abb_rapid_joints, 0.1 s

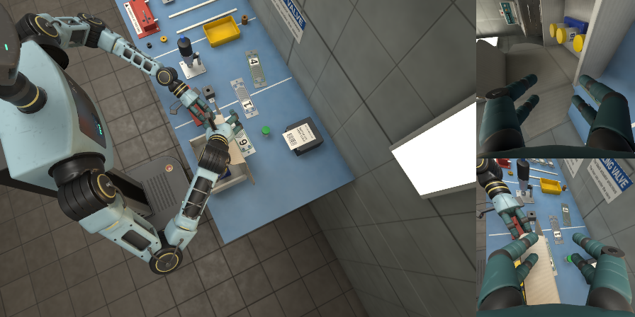R joints 10 41 -15 127 65 -66 45, 467 -107 296, 43 67 -61, 90 -26 35, 49, tips 19 -33 131, 19 33 131, -19 33 131, -19 -37 132. L joints 23 42 -64 101 94 -15 -67, 436 -13 140, 35 -85 -38, -1 41 -91, 61, tips 18 42 131, 19 -35 131, -19 -35 131, -19 34 131. Torso joints 892. Base. Camera 341 -474 1180, 12 25 -96, 90 -43 0
T_ROB_R: MoveAbsJ [9.6,41.1,-15.3,126.6,64.8,-66.0,44.7], vmax, fine, tool0;
T_ROB_R: g_MoveTo 49.2;
T_ROB_R: Set_thumb [18.8,-32.9,130.8];
T_ROB_R: Set_index [18.6,32.5,130.8];
T_ROB_R: Set_middle [-18.6,33.0,130.7];
T_ROB_R: Set_ring [-18.6,-37.0,131.8];
T_ROB_L: MoveAbsJ [23.4,41.5,-64.4,100.6,94.4,-15.0,-67.4], vmax, fine, tool0;
T_ROB_L: g_MoveTo 60.6;
T_ROB_L: Set_thumb [18.2,42.2,131.3];
T_ROB_L: Set_index [18.6,-34.6,131.0];
T_ROB_L: Set_middle [-18.6,-34.8,130.9];
T_ROB_L: Set_ring [-18.6,34.3,130.9];
Set_torso [892.2];
Set_base [0.0,0.0,0.0];

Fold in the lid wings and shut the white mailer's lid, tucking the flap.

T_ROB_R: MoveAbsJ [7.9,46.2,-8.3,121.7,70.5,-66.4,37.1], vmax, fine, tool0;
T_ROB_R: g_MoveTo 50.0;
T_ROB_R: Set_thumb [18.8,-32.2,130.9];
T_ROB_R: Set_index [18.6,33.1,130.8];
T_ROB_R: Set_middle [-18.6,33.3,130.8];
T_ROB_R: Set_ring [-18.6,-33.8,130.7];
T_ROB_L: MoveAbsJ [18.3,46.4,-61.0,107.5,70.5,-12.0,-36.0], vmax, fine, tool0;
T_ROB_L: g_MoveTo 56.3;
T_ROB_L: Set_thumb [18.2,39.1,130.8];
T_ROB_L: Set_index [18.6,-33.6,131.0];
T_ROB_L: Set_middle [-18.6,-34.6,131.4];
T_ROB_L: Set_ring [-18.6,34.6,130.9];
Set_base [-0.2,0.0,0.0];
